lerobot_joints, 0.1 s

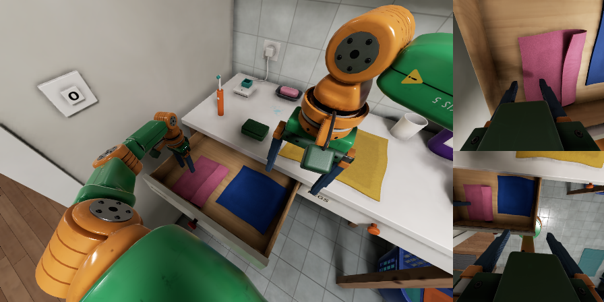R joints 121 0 -92 74 -60 97 -104, 328 32 1055, 0 0 -100, 0 -100 0, 80. L joints 34 54 -29 55 69 -84 -15, 349 386 768, -1 -16 -99, -1 -99 16, 47. Torso joints 779. Camera 117 45 1343, 53 34 -78, 55 -84 0
{"right_j1.pos": 120.9, "right_j2.pos": -0.3, "right_j3.pos": -91.5, "right_j4.pos": 74.0, "right_j5.pos": -59.8, "right_j6.pos": 96.7, "right_j7.pos": -104.3, "right_grip.pos": 100, "left_j1.pos": 33.8, "left_j2.pos": 54.4, "left_j3.pos": -28.9, "left_j4.pos": 55.0, "left_j5.pos": 68.9, "left_j6.pos": -84.3, "left_j7.pos": -15.3, "left_grip.pos": 59, "t1.pos": 779.4}

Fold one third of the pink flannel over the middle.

{"right_j1.pos": 120.9, "right_j2.pos": -0.4, "right_j3.pos": -91.5, "right_j4.pos": 73.9, "right_j5.pos": -59.8, "right_j6.pos": 96.7, "right_j7.pos": -104.3, "right_grip.pos": 100, "left_j1.pos": 33.7, "left_j2.pos": 53.9, "left_j3.pos": -29.0, "left_j4.pos": 54.5, "left_j5.pos": 68.7, "left_j6.pos": -83.7, "left_j7.pos": -15.3, "left_grip.pos": 59, "t1.pos": 779.3}
